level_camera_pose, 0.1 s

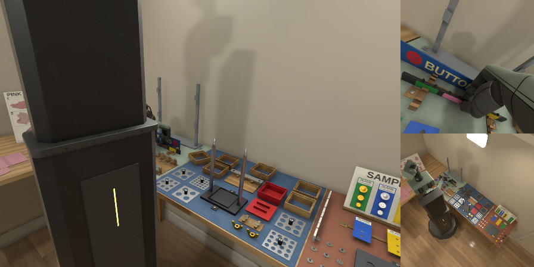R -205 521 1174, 3 100 5, 74 -5 67, 0, tips 19 44 149, 22 67 150, 8 52 90, -13 48 80. Base. Camera 552, 2 36 93, 100 -4 0
R449630544503600505574495567000t500500500i500500500m500500500r500500500 B500500500

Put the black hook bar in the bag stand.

Rt502513497i501492497m500500497r500500497
